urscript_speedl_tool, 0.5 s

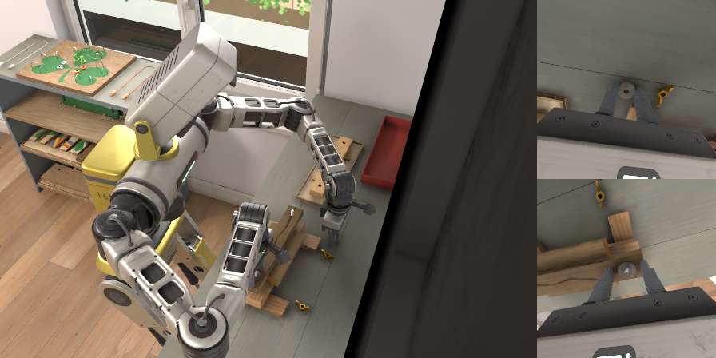R -33 1004 705, 0 100 -1, -42 -1 -91, 47. L 187 1093 898, 0 100 0, -43 0 -90, 29. Base. Camera 1115, 0 69 72, 100 0 0

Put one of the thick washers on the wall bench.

speedl(in_tool([0.000, 0.000, 0.000, 0.00, 0.00, 0.00]), a=5) # right
rq_move(147) # right
speedl(in_tool([0.001, 0.000, 0.020, 0.00, 0.00, 0.00]), a=5) # left
rq_move(211) # left
set_base([0.000, 0.000, 0.000])
